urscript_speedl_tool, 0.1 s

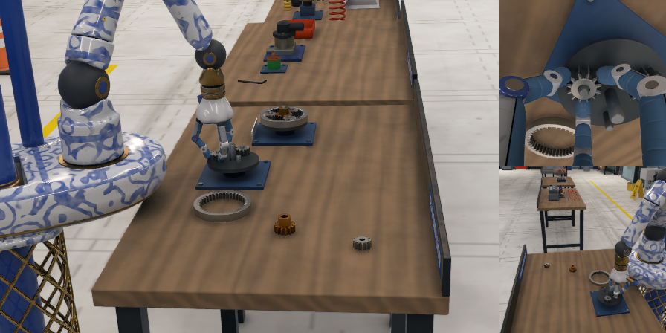R -123 758 1922, -1 100 0, 99 1 -13, 31, tips 0 -22 147, 21 12 146, -21 12 146. Base. Camera 821, -2 38 92, 100 6 0

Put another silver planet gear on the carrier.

speedl(in_tool([0.003, 0.003, -0.019, 0.00, 0.00, 0.00]), a=5)
rq_move(193)
set_thumb([0.000, 0.000, 0.000])
set_index([0.015, 0.014, 0.000])
set_middle([0.000, 0.000, 0.000])
set_base([0.000, 0.000, 0.00])
